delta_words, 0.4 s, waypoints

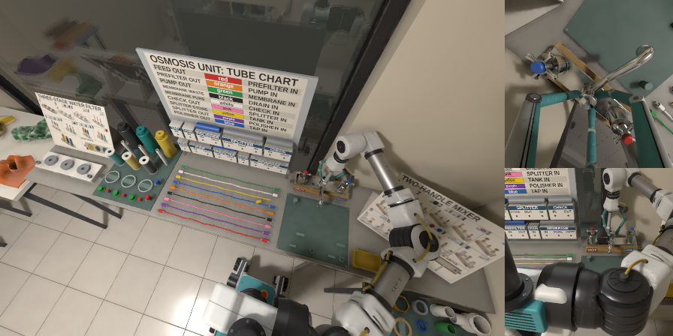R 349 880 453, 0 100 3, -100 0 7, 33, tips 0 -26 198, 17 9 198, -16 17 198. Base. Camera 974, 0 86 51, 100 0 0

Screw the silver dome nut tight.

R right 1 ccw 60 tipright 2 close 17t500502500i492491497m500501500 B500500500
